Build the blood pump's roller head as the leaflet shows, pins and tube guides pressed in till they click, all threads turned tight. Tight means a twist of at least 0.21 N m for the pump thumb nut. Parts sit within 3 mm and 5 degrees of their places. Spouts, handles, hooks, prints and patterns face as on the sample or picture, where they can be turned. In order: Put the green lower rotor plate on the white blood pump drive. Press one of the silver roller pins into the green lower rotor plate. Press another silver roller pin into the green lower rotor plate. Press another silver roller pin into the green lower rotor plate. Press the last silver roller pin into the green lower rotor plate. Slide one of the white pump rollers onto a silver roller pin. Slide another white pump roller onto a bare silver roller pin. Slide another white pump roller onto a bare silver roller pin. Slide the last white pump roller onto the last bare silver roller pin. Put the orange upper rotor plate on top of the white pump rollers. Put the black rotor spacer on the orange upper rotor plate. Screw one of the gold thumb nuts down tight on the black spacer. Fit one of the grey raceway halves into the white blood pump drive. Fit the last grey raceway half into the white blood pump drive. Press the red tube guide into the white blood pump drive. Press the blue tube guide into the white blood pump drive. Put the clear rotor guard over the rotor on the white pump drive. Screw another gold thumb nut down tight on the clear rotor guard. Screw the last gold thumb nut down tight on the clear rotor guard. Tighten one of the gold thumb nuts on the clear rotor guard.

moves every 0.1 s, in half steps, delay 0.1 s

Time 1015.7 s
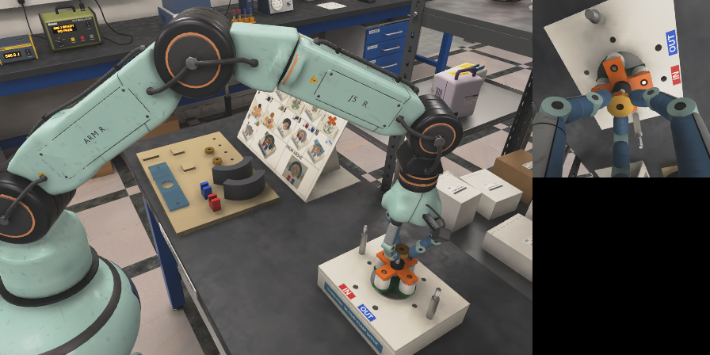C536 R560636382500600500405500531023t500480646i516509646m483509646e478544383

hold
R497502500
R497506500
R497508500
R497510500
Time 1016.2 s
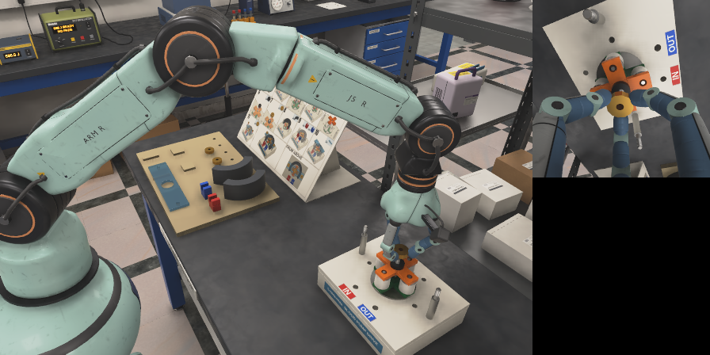C536 R560636382500600500405500531023t500480646i516509646m483509646e478544383

R499510501t500513494i487490492m513491493
R500512500
R500510500
R500508500
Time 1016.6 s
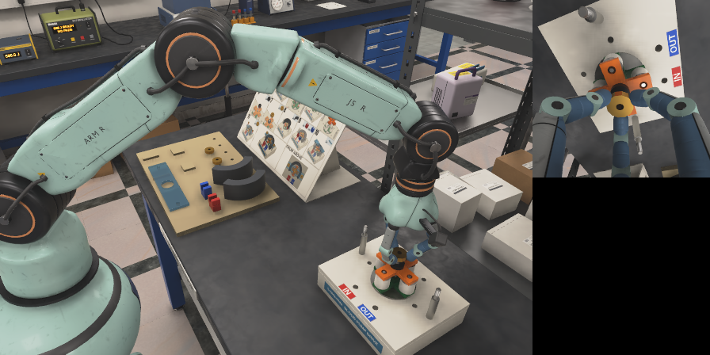C536 R559639382500600500405500531023t500480646i516509646m483509646e479545383

R500506500
hold
hold
R500502500500546500500
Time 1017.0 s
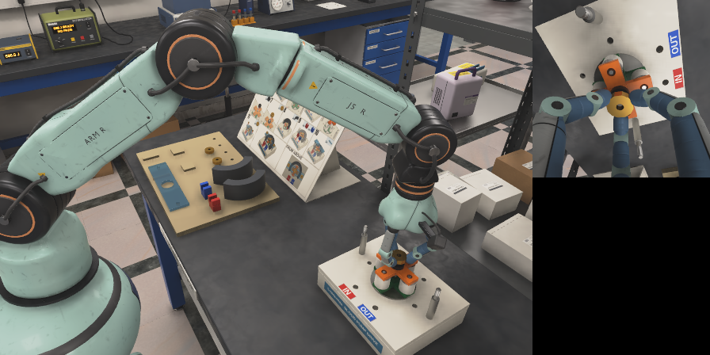C536 R559640382500600500405500531023t500480646i517509646m483509646e479545383

R500502500500592500500
R500502500500610500500
R500502500500612500500
R500502500500612500500
